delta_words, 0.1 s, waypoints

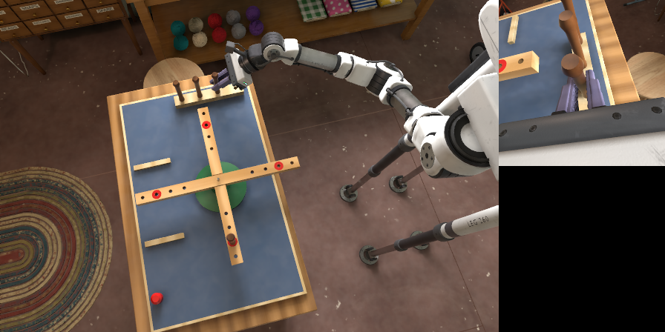R -111 980 607, -79 58 -19, -24 0 97, 13. Base. Camera 1062, 0 95 32, 100 0 0

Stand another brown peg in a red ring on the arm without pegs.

R right 7 up 36 near 10 close 13 B500500500
